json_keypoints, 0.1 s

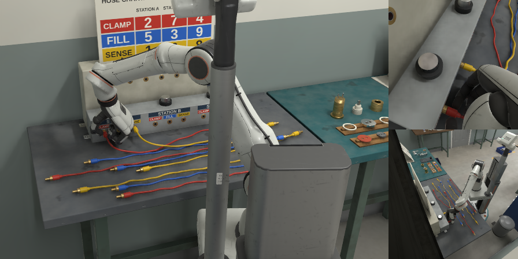R 519 500 30, 17 52 -84, 27 -84 -47, 8, tips 24 46 154, 25 87 156, 9 63 100, -14 58 91, -31 56 81. Base. Camera -1028 272 926, 87 -5 -49, -5 -100 2
{"arm": {"points": [498.4, 437.7, 130.2, 515.4, 511.9, 36.4, 522.9, 488.5, 23.3], "thumb": [24.3, 45.9, 154.4], "index": [25.0, 87.5, 156.1], "middle": [9.1, 62.5, 100.3], "ring": [-13.9, 57.8, 90.7], "little": [-31.1, 55.9, 80.9]}, "base": [0.0, 0.0, 0.000]}

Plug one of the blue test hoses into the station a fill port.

{"arm": {"points": [490.8, 430.1, 140.0, 507.8, 504.7, 46.4, 515.5, 480.4, 33.0], "thumb": [24.3, 44.9, 154.3], "index": [25.0, 88.5, 156.1], "middle": [8.3, 62.6, 103.4], "ring": [-13.9, 57.8, 93.7], "little": [-29.8, 55.7, 82.9]}, "base": [0.1, 0.0, 0.000]}
